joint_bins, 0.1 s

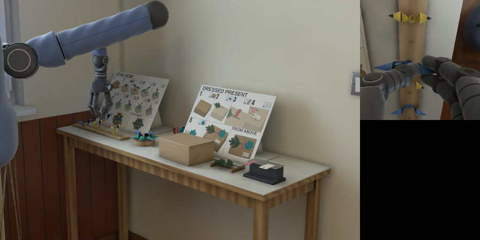R joints -9 109 1 127 -71 10 8, 496 -561 104, 0 2 -100, -54 84 1, 1, tips 0 -11 177, 15 12 178, -15 12 178. Torso joints 610. Base. Camera -2056 -442 645, 96 -19 -22, -19 -98 1

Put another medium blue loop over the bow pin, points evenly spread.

140 132 112 129 134 130 124 0 128 128 128 128 128 128 128 128 128 130 128 128 128
